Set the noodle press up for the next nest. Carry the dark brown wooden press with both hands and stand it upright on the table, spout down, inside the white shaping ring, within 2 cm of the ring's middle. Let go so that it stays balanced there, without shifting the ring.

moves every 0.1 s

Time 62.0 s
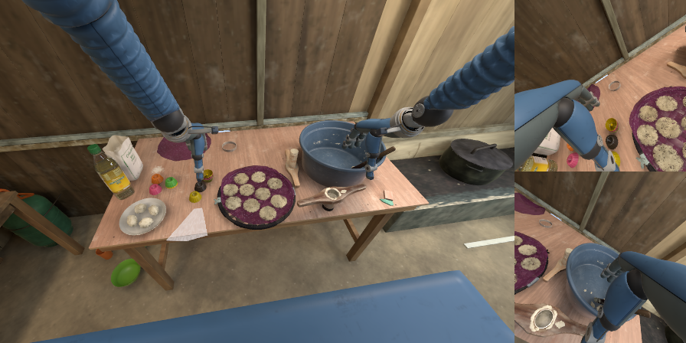C544 R597634409500600500485500599154t526483696i537667699m507668700r478668694e614475318 L438638410500600500515500401154t526517696i537333698m507332700r478331694e437482313

R499498498t500501500i500499500m500499500r500499500 L499498498t500499500i500501500m500501500r500501500
R500498498500501501500t500509502i500491501m500491500r500491500 L500497498t500491502i500509501m500509500r500509500
R500497497499502502500t500511502i500487501m500488500r500488500 L503496497t500489502i500513501m500512500r500512500
R502495496499506504500t500516501i500486501m500488500r500488500 L509494495501500500500t500484501i500514501m500512500r500512500
R504492495498509507500t500512500i500488500m500488500r500488500 L516492492502499500500t500488500i500512500m500512500r500512500
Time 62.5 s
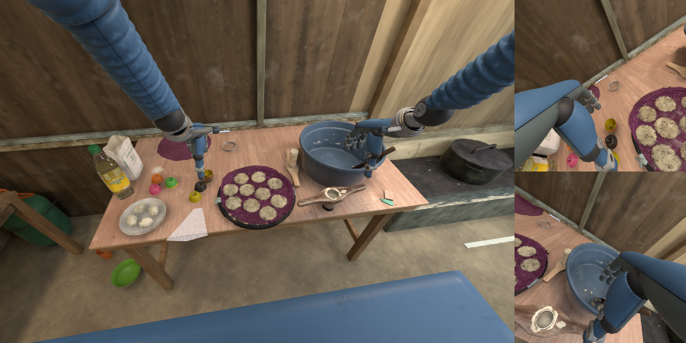C544 R598634409498600499488501599130t527498699i537652700m507655700r478655694e615475317 L439637409500600500515500401130t527502699i537348700m507345699r478345694e438481312

R507490493497513510500t500509500i500489500m500488500r500488500 L523489490503499500500t500491499i500511500m500512500r500512500
R509488491496516512500t500511500i500489500m500488500r500488500 L529486487504499500500t500489500i500511500m500512500r500512500
R510487490495519514500t500511500i500489500m500488500r500488500 L534484486504499499500t500488500i500512500m500512500r500512500
R510487490495520515500t500510500i500489500m500488500r500488500 L534483485504499499500t500488500i500511500m500512500r500512500
R510487490495520515500t500509500i500489500m500488500r500488500 L535484485503499499500t500490500i500511500m500512500r500512500e527494488
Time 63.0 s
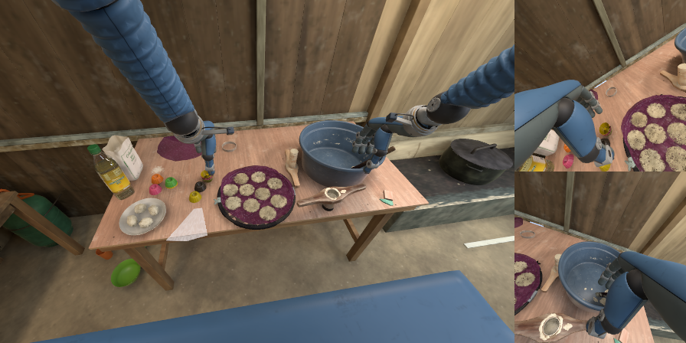C544 R600630406481598496509506599096t527513698i537634700m507635700r478635694e622475312 L451632406500600506517506402094t527485698i537367700m507365700r478364694e445477308

R510487490495520515500t500509500i500488500m500488500r500488500 L534484485503499499500t500490500i500512500m500512500r500512500e521494489
R510487489495520515500t500509500i500488500m500488500r500488500 L536484486503499499500t500490500i500512500m500512500r500512500e514494491
R510487488495520515500t500509500i500490500m500488500r500489500 L535484485503499500500t500491500i500510500m500512500r500511500e508493492
R510487488495520515500t500509500m500495500r500495500 L535484485503499500500t500491500m500505500r500505500e501494495
R510488488495520515500t500509500i500497500m500496500r500496500 L535483485503499499500t500502500i500501500m499500500r500504500e496495497
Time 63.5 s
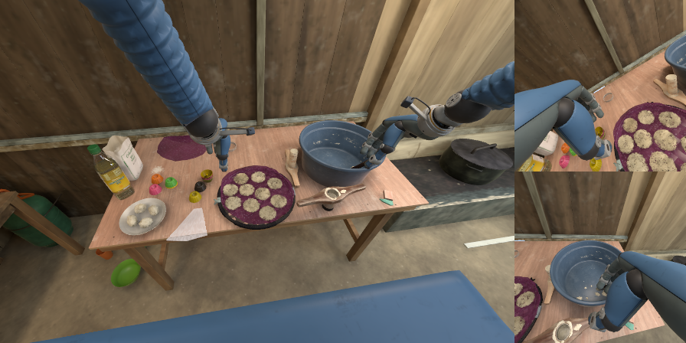C544 R603625402461592497533517593066t527527698i537619700m507620700r478620694e630474304 L464626401500599511519511402065t527471698i537382700m507380700r478379694e449473303

R510488488494519515500t500505499i500494499m500497499 L535484485503500499500t500494499i500506499m500502499e490496500
R510488488494519515500t500501500i500499500m500498500 L536484485502500499500t500498500i500501500m500502500e485498503
R510488488494519515500t500504500i500498500m500499500 L535484485502500499500t500493500i500504500e480501506
R510488488494520515500t500501500i500503500 L535484485503499499500t501487498i500506499m500504499e476504509
R509488488495520515500 L535484484t500499500i500498500m500501500e473507512
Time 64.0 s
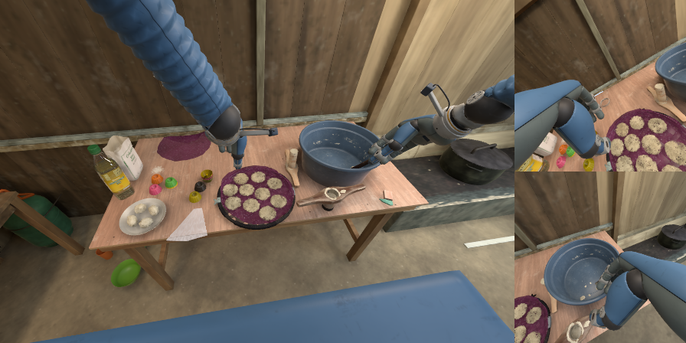C544 R606621399443582503550532580059t527532698i537617700m507618699r478619694e636474297 L478620397500599516520516403051t527462697i537388699m507383699r478381694e444470303

R509489487495520515500 L535483485503499498500e477509512
R509488487495520515500 L535483485503500498500e489508509
R509489486494520515500 L536483486503500498500e492509509
R509488487494519515500 L536483485503500499500e498509508
R509489487494519515500 L536484485503499499500
